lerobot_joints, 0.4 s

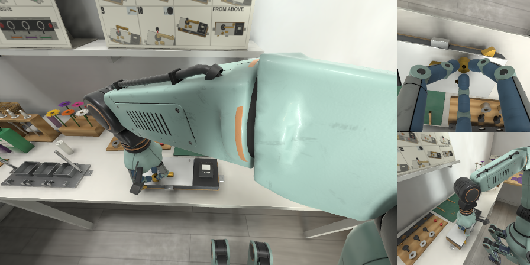R joints -57 7 94 -12 72 -12, 293 362 83, 0 0 -100, 31 95 0, 16, tips 0 -16 146, 14 8 147, -13 8 146. Torso joints 22. Base. Head 3 45. Camera 103 214 468, 70 3 -71, 5 -100 0
{"j1.pos": -57.2, "j2.pos": 7.2, "j3.pos": 93.9, "j4.pos": -12.3, "j5.pos": 71.9, "j6.pos": -11.7, "grip.pos": 11, "thumb_x.pos": 0.0, "thumb_y.pos": -16.1, "thumb_z.pos": 146.5, "index_x.pos": 13.9, "index_y.pos": 8.2, "index_z.pos": 146.9, "middle_x.pos": -13.5, "middle_y.pos": 8.1, "middle_z.pos": 146.3, "t1.pos": 22.4, "forward.pos": 0.0, "left.pos": 0.0, "turn_left.pos": 0.0, "pan.pos": 2.6, "tilt.pos": 45.3}

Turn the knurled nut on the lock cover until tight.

{"j1.pos": -57.3, "j2.pos": 7.3, "j3.pos": 93.9, "j4.pos": -12.4, "j5.pos": 71.8, "j6.pos": -64.1, "grip.pos": 11, "thumb_x.pos": 0.0, "thumb_y.pos": -15.6, "thumb_z.pos": 147.3, "index_x.pos": 13.8, "index_y.pos": 8.1, "index_z.pos": 146.9, "middle_x.pos": -13.6, "middle_y.pos": 8.2, "middle_z.pos": 146.3, "t1.pos": 22.4, "forward.pos": 0.0, "left.pos": 0.1, "turn_left.pos": 0.0, "pan.pos": 2.6, "tilt.pos": 45.3}
